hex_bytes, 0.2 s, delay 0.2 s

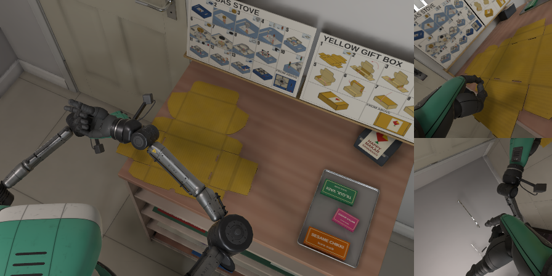R -376 1010 676, -85 -49 18, -40 83 39, 72, tips 15 -12 123, 15 106 124, 6 44 74, -10 40 66, -22 39 60. L -289 1383 797, 17 98 8, -85 19 -50, 0, tips 32 -78 94, 29 -110 121, 5 -40 64, -10 -37 59, -22 -38 55. Base. Camera 1437, -1 87 49, 100 2 0

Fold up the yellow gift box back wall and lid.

A59774711A47B2A819402800800800800800800800800800800800800800800800800800800800800800FFF800800800800800800800800800800800800800800800800800800
